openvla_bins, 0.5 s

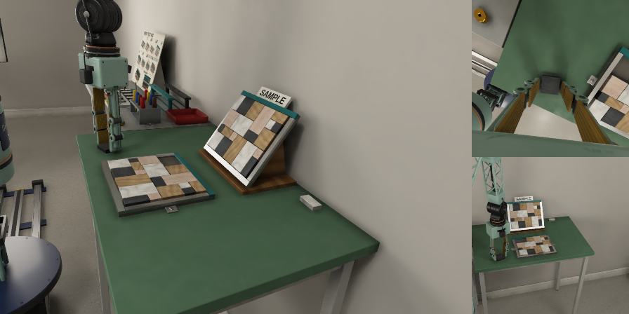R -375 -52 959, -8 92 39, 74 32 -59, 60. Base. Camera 384, 8 -92 -38

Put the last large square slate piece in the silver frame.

130 120 124 128 128 128 66 128 128 128
